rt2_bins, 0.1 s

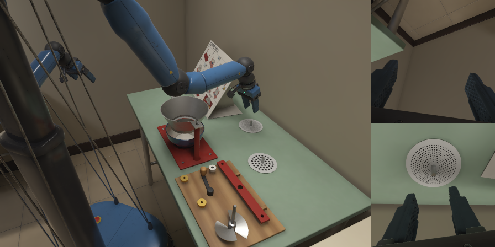R 524 -556 114, 23 -21 -95, 56 83 -5, 44. L 396 270 186, 56 4 -83, -6 100 0, 94. Base. Camera -483 -642 721, 75 31 -58, 37 -93 -2

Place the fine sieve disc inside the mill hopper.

0 130 127 120 129 125 123 136 128 128 128 128 128 128 0 128 128 128
